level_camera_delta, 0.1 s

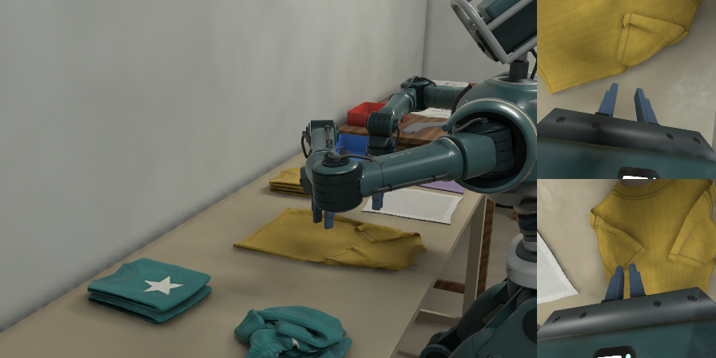R 282 579 1621, 1 100 0, -42 1 -91, 11. L 128 554 1441, 5 100 8, 57 4 -82, 30. Base. Camera 676, 0 30 95, 100 0 0

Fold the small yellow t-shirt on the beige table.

R501500502500502500503 L502503503500500500500 B500500500
